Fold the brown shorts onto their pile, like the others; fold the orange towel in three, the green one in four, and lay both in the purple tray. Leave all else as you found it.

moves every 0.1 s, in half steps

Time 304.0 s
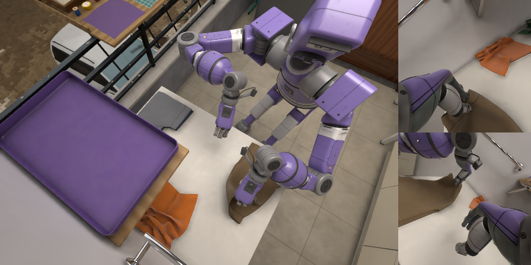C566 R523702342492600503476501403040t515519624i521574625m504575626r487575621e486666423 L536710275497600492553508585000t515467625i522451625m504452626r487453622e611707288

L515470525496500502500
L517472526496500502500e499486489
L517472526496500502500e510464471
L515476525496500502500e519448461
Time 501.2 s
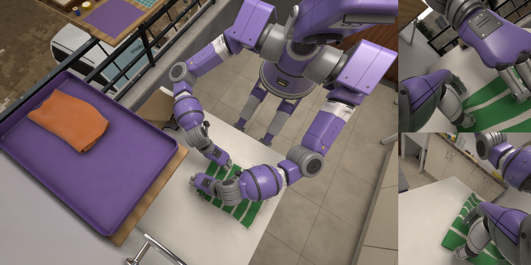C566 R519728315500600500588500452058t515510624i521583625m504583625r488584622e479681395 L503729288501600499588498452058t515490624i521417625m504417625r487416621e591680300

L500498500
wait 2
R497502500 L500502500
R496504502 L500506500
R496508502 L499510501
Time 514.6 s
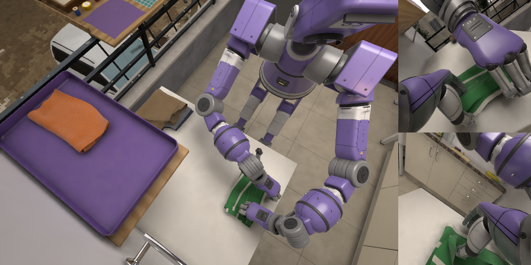C566 R569729284503600498584497446052t515513624i521580626m504580626r488581622e508685359 L553729259503600498584497446053t515487624i521420625m504420626r487419621e626679291

R514500491 L514500491
R508500494
L501500499
hold
hold
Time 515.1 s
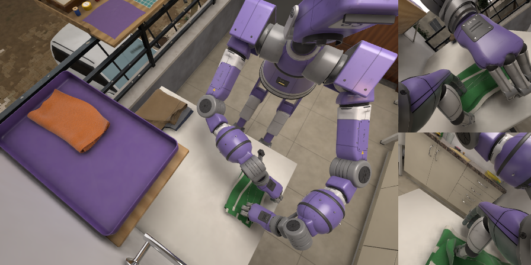C566 R570729283503600498584496446052t515513624i521580626m504580626r488581622e509684358 L555729258503600498584497446053t515487624i521420625m504420626r487419621e627679291

R507498498 L506498497
R511496497 L511496494
R515494495 L514494491
R518494492 L515496489
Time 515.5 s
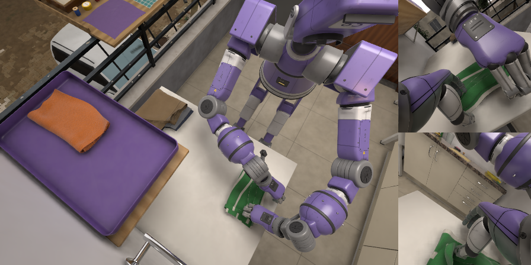C566 R573728282503600498584496446052t515513624i521580626m504580626r488581622e511684357 L557728257502600498584497446053t515487624i521420625m504420626r487419621e628678290

R519496491 L516496488
R518498489 L519498488
R519500491 L518500489
R519502491 L518502489
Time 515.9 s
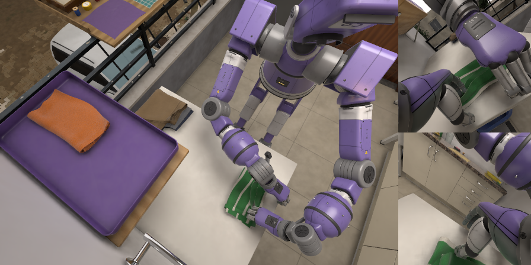C566 R577727280503600498584496446052t515513624i521580626m504580626r488581622e514683354 L560727254503600498584497446053t515487624i521420625m504420626r487419621e629678290

R519504491e512492487 L516504488
R517506491e509486487 L516506488
R517508491e509488487 L515508489
R515506492e509490490 L514506491
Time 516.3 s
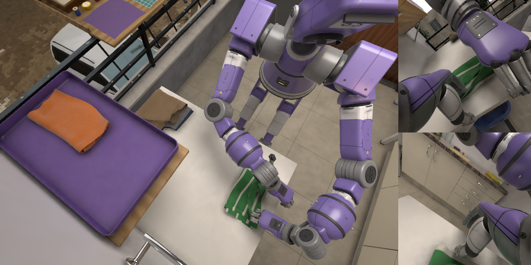C566 R580728278503600498584497446052t515513624i521580626m504580626r488581622e517681351 L563728252502600498584497446053t515487624i521420625m504420626r487419621e630677290

Re505494494 L510506495
hold
R500500500
hold
hold
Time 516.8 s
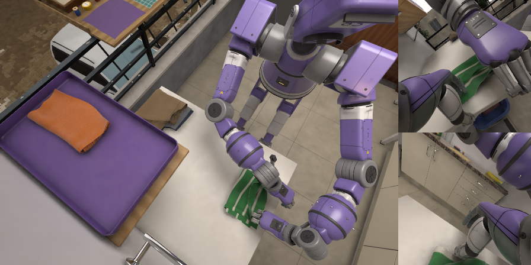C566 R581729277503600498584496446052t515513624i521580626m504580626r488581622e517680351 L565729252503600498584497446053t515487624i521420625m504420626r487419621e631677290

hold
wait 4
R500490500 L500490500500498500500
R499478501500502500500e484482494 L499480499500496500500
R497464506500506500500e471470493 L496466499500494500500
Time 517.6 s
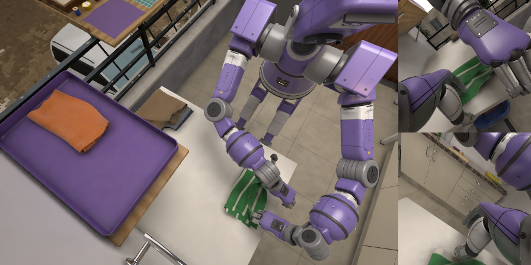C566 R581726278503600498583496445052t515513624i521580626m504580626r488581622e516679350 L564726251503600498585497448053t515487624i521420625m504420626r487419621e631677290

R494454513500508500500e466472499 L492458500501490499500
R490452520500518500500 L490460502501486499500
R484458529499526499500 L490470505500484500500
R476466538499532499500 L488478508500484500500
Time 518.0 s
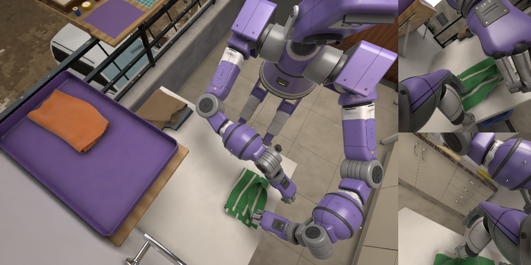C566 R578717283503600497574495433052t515513624i521580626m504580626r488581622e508675352 L562719252503600498590496456053t515487624i521420625m504420626r487419621e633675289

R470472545500536500500 L485482508500484500500
R463476550500538500500 L482486508499482499500
R459480552501536499500e461520546 L482490511499482499500
R456484552501536499500 L482492511500482500500
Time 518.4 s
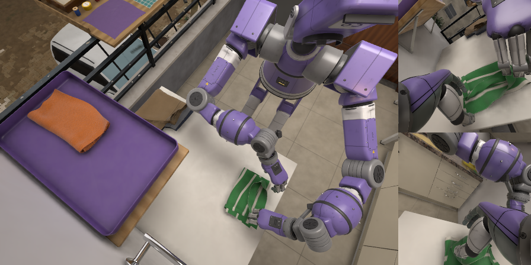C566 R570712293503600496554495416052t515513624i521580626m504580626r488581622e499678360 L559716254504600498595495468053t515487624i521420625m504420626r487419621e635675289

R454488550500536500500 L485496511501484499500
R452490551501536501500 L486498509500482497500
R449492551504536501500 L485500511500480497500
R449492548504534501500 L486500509499480499500
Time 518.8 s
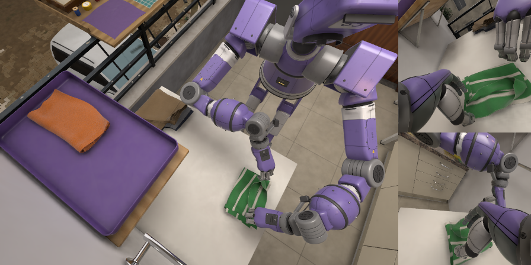C566 R559709304501600496530496405052t515513624i521580626m504580626r488581622e492681370 L556716256506600499598494482053t515487624i521420625m504420626r487419621e635676290

R447494547504534501500 L488500511499482499500
R447496547504532501500 L489500512500482497500
R446496545504532501500 L489502512501482499500
R451498539504528501500 L491502510500484500500
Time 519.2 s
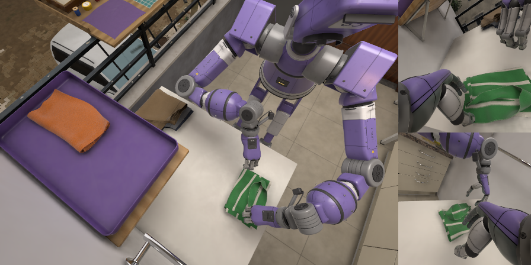C566 R548708313500600498506498400052t515513624i521580626m504580626r488581622e487682379 L553716259508600500600492495053t515487624i521420625m504420626r487419621e636677291

R456498533504524501500e479494532 L493500507499486499500
R466500526503518500500e483492525 L496498504500490497500
R477500517501512501500 L497500503501494499500
R488500508501508501500 L497500503500496500500
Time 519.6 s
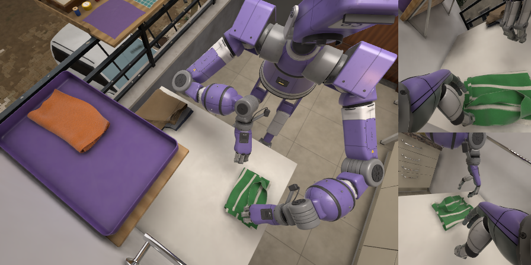C566 R542708318500600499495499400052t515513624i521580626m504580626r488581622e483681385 L553716260509600500600491501053t515487624i521420625m504420626r487419621e636678291

R496498502
R500500500
hold
R501502499500498500500t500498500i500502500m500502500r500503500
R504500496500494500500t500493500i500508500m500508500r500508500 L500502500500502500500
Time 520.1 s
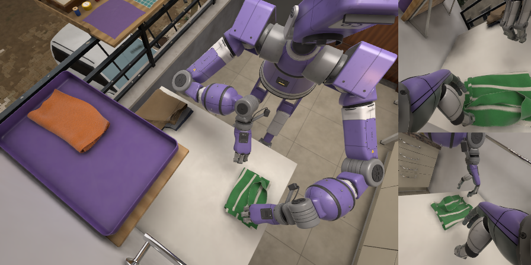C566 R541708318500600500494500400054t515512624i521581626m504581626r488582622e483681385 L552716260509600500600491502053t515487624i521420625m504420626r487419621e637678291

R507500490500490500500t500487500i500513500m500513500r500513500 L500502500500504500500
R513500480499486499500t500483500i500516500m500517500r500516500 L497500503500508497500
R519502474499480499500 L496500504500510497500
R521502471496474499500 L496500504500514497500
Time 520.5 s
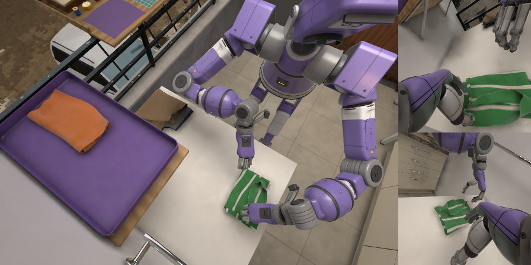C566 R545708314500600499506499400089t515495624i521598626m504599626r488599622e484681383 L552716260510600499599490496053t515487624i521420625m504420626r487419621e635677291

R524502468496470499500 L496502504500514497500
R525504466496470499500 L495502506498514496500
R524504465496470499500 L496502507498516496500
R524504465496468499500 L496502507500516497500
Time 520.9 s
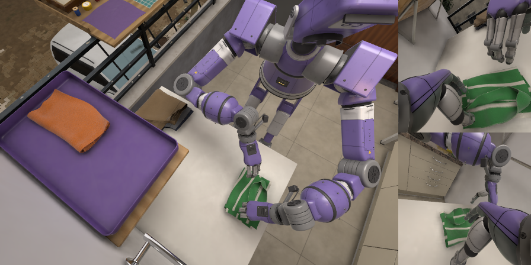C566 R550709307502600496528496404090t515494624i521599626m504600626r488599622e485680379 L551716261512599497598487485053t515487624i521420625m504420626r487419621e633677290

R522504466496468499500 L496502507500514497500
R522506466496470499500 L496504507501514496500
R521508468496470499500 L495504509501516496500
R521510468497470497500 L493504510498516496500
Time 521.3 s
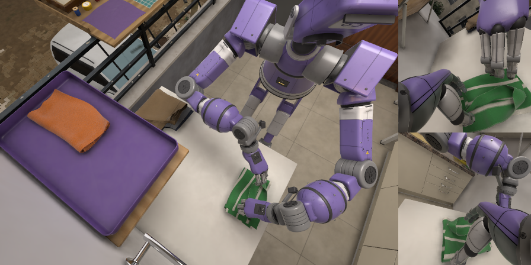C566 R555711299503600494550493413090t515494624i521599626m504600626r488599622e487678374 L550717263515599496595485474053t515487624i521420625m504420626r487419621e630676290

R521510468496470496500 L495504512497518494500
R521512465496470496500e513490474 L495506514497520494500
R522516463496470496500e516490471 L494508516498520496500
R521522465496472496500 L495510517498520496500
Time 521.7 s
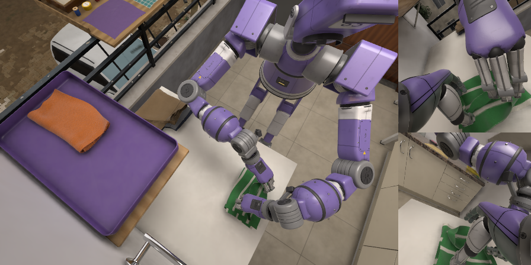C566 R559713293507600493565490425090t515494624i521599626m504600626r488599622e490676369 L549718266517598492591481463053t515487624i521420625m504420626r487419621e627676289

R521526468496470496500 L497512516497520494500e487494496
R517526472496470496500 L496512513498520493500
R513528480497472497500 L496516510498520493500
R508538488499480499500 L499524507498514496500
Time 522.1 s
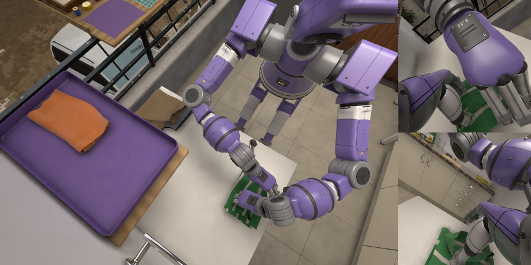C566 R563720287511599493580487442090t515494624i521599626m504600626r488599622e495677364 L549721269520597487583476449053t515487624i521420625m504420626r487419621e624676289

R507542493497488500500 L500528503499508499500
R504540498 L503530500
R503536500 L501530499
R500528500500500500500 L501524499
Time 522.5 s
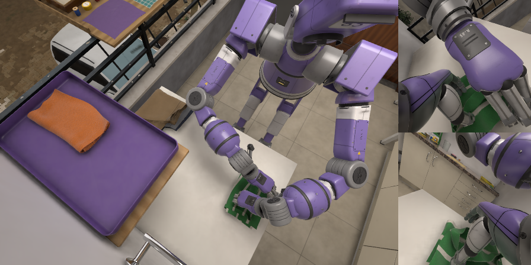C566 R564728286511599492582486445090t515494624i521599626m504600626r488599622e498681364 L549728268520597487581476447053t515487624i521420625m504420626r487419621e623678290

R500520500 L501518499
R500512500
hold
hold
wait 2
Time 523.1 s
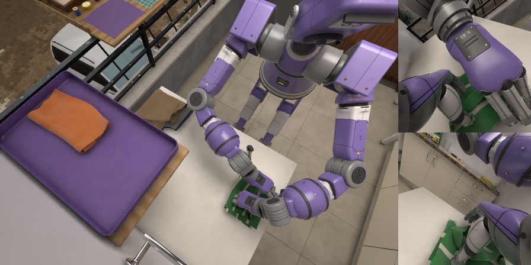C566 R564730286511599492582486445090t515494624i521599626m504600626r488599622e499682364 L549729268520597487582476447053t515487624i521420625m504420626r487419621e623678290

R503498497 L506502497
R507498495 L511504494
R512500492 L515504489
R515500492 L516502488
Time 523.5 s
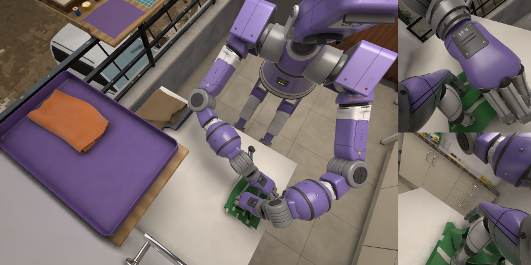C566 R566730285512599492582486445090t515494624i521599626m504600626r488599622e500682363 L551730267520597487582476447053t515487624i521420625m504420626r487419621e624678290

R518500489 L519500488
R519500488 L522498488
R521498489 L519496488
R521496489 L519496488
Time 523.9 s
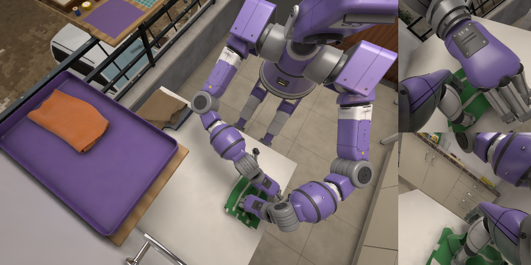C566 R570729283511599492582486445090t515494624i521599626m504600626r488599622e503682360 L556729264520597487581476447053t515487624i521420625m504419626r487419621e627678290

R521494489 L518494489
R521492489 L518492489
R521490489 L519490488
R521490489 L519490488
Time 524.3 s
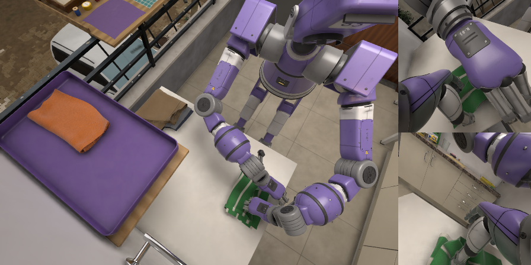C566 R574728280511599492582486445090t515494624i521599626m504600626r488599622e507681357 L560728262520597487582476447053t515487624i521420625m504420626r487419621e630677290

R519492488 L519492488
R522494488 L519496488
R519496488 L521498486
R521498489e513492485 L519498488
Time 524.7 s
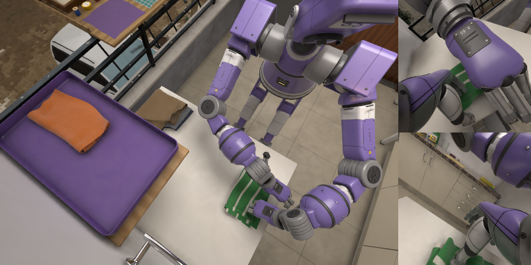C566 R578727278511599492582486445090t515494624i521599626m504600626r488599622e510681354 L564727259520597487582476447053t515487624i521420625m504420626r487419621e633676290

R521500489 L519498488
R522502488 L519500488
R522502488 L521500486
R521504489e515490487 L519502488
